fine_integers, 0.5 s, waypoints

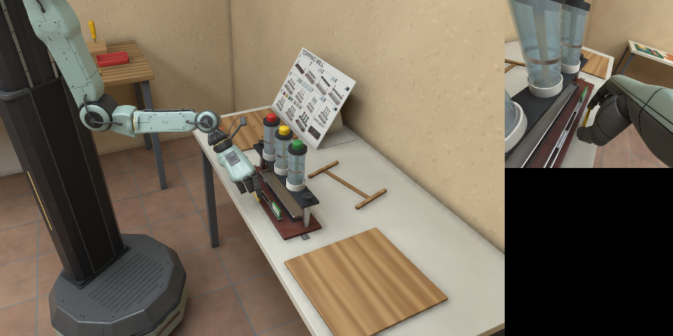R 594 217 71, 20 29 -94, 84 -55 1, 29, tips 19 23 149, 19 88 150, 8 54 76, -13 52 68. Base. Camera 1184 -657 898, -46 67 -58, 83 55 -2
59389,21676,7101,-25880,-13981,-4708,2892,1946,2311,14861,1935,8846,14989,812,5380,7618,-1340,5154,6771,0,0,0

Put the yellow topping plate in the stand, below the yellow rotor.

59949,22405,6983,-25873,-13912,-4723,1389,2060,4069,14556,2157,7165,14691,812,5381,7609,-1338,5157,6763,-6,-2,0
